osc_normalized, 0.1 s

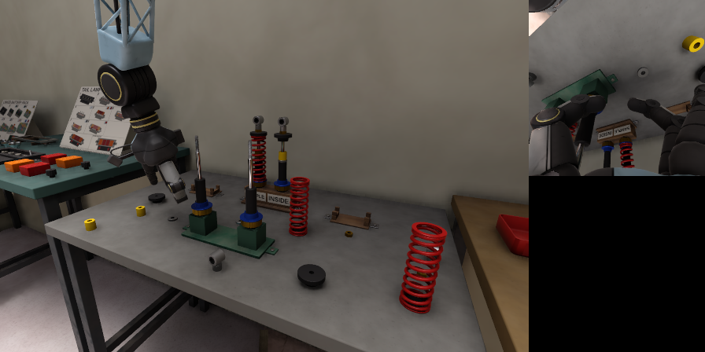R 650 196 95, 23 -14 -96, 60 80 3, 34, tips 0 -30 158, 30 124 157, 0 27 160, -30 124 157. Camera 141 -244 343, 89 35 -30, 37 -93 0

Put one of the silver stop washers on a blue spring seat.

[0.051, 0.070, -0.048, 0.065, 0.077, -0.191, 0.56, 0.000, 0.000, 0.000, 0.000, 0.000, 0.000, 0.000, 0.000, 0.000, 0.000, 0.000, 0.000]
